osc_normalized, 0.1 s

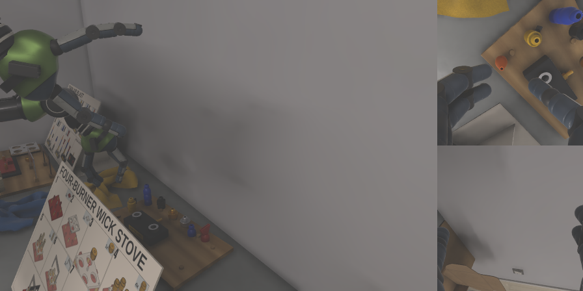R 651 -272 470, 97 -8 -24, 24 -2 97, 126, tips 0 -75 146, 12 74 147, -12 74 147. L 626 101 138, 8 -3 -100, 92 -39 9, 38, tips 0 28 145, 12 -27 147, -12 -27 147. Base. Camera 595 -763 562, 36 86 -37, 92 -39 0

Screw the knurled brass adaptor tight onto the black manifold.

[0.000, 0.000, 0.000, 0.000, 0.000, 0.000, -1.00, 0.000, 0.000, 0.000, 0.000, 0.000, 0.000, 0.000, 0.000, 0.000, -0.002, -0.001, 0.002, 0.000, 0.000, 0.000, 0.40, 0.000, 0.000, 0.000, 0.000, 0.000, 0.000, 0.000, 0.000, 0.000, 0.005, 0.002, -0.004]
